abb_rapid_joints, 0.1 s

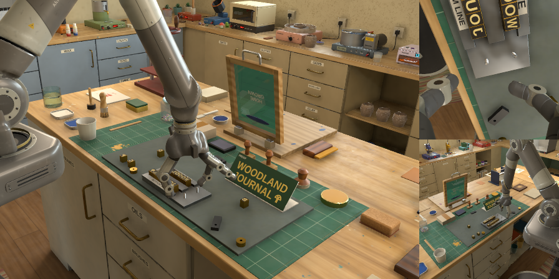R joints 7 36 -21 124 27 25 -33, 463 -192 73, 4 -2 -100, 88 -48 5, 71, tips 0 -57 176, 30 125 157, 0 37 167, -30 124 157. Torso joints 877. Base. Camera -332 -832 693, 74 53 -42, 59 -81 2
MoveAbsJ [6.9,36.2,-20.9,124.1,27.1,25.5,-32.9], vmax, fine, tool0;
g_MoveTo 71.4;
Set_thumb [0.0,-57.4,175.6];
Set_index [30.3,124.6,157.2];
Set_middle [0.0,37.4,166.5];
Set_ring [-30.3,124.3,157.3];
Set_torso [877.4];
Set_base [0.0,0.0,0.0];

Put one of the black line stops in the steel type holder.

MoveAbsJ [7.6,36.8,-22.2,123.4,27.9,26.4,-30.9], vmax, fine, tool0;
g_MoveTo 53.4;
Set_thumb [0.0,-46.4,172.6];
Set_index [30.3,124.1,157.7];
Set_middle [0.0,27.6,159.8];
Set_ring [-30.3,124.3,157.4];
